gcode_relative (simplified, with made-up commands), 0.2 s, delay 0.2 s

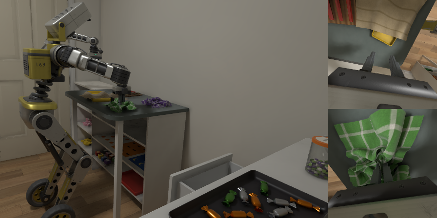R 357 -226 821, 0 0 -100, 100 -1 0, 8. L 401 290 1012, 0 0 -100, -100 0 0, 40. Base. Camera -371 -1455 1142, 65 73 -23, 76 -65 7

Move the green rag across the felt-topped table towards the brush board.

T1 G91 G1 X4.5 Y3.2 Z11.2 A0.1 B-0.8 C0.0 S7.7
